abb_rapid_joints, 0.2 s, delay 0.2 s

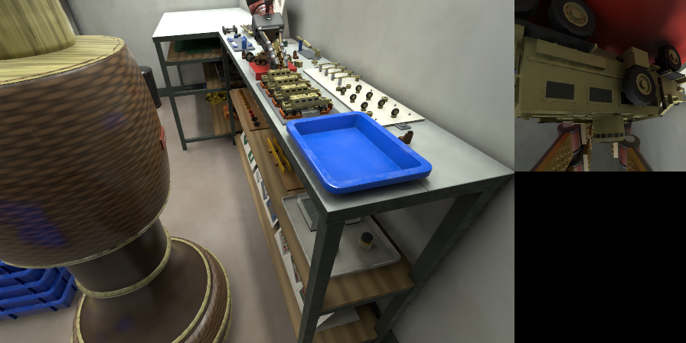R joints -43 53 24 66 -39 85 -25, 536 237 836, 1 -85 -52, 100 0 1, 15. Torso joints 223. Base. Camera 303 -500 1052, 16 77 -62, 97 -23 -4
MoveAbsJ [-43.2,53.4,24.2,66.2,-39.0,85.0,-24.7], vmax, fine, tool0;
g_MoveTo 14.7;
Set_torso [223.0];
Set_base [0.0,0.0,0.0];

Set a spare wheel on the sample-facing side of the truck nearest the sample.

g_MoveTo 29.7;
Set_base [0.1,0.0,0.0];
